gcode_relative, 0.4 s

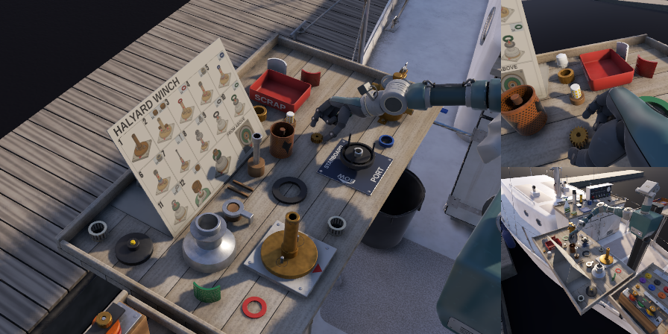R 608 -348 34, 28 61 -74, 91 -41 0, 32, tips 15 15 124, 16 78 125, 6 44 74, -10 40 66, -22 39 60. Base. Camera 44 729 1094, 42 -57 -71, -80 -61 1

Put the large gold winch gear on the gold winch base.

G91 G1 X1.1 Y1.6 Z-3.4 A0.0 B0.0 C0.3 S30.4
M100 (thumb) 0.0 2.6 0.0
M100 (index) 0.0 -2.1 0.0
